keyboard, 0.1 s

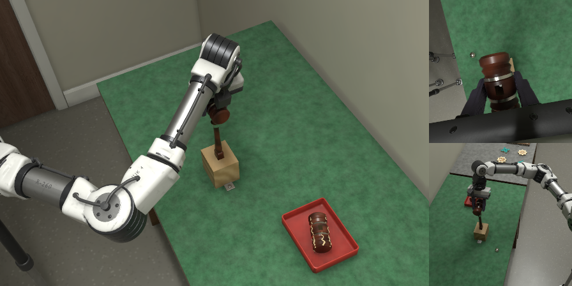R -74 932 879, -13 95 28, 91 0 42, 44. Camera 1189, -6 77 64, 100 8 0

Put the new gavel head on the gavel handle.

> f7 x10
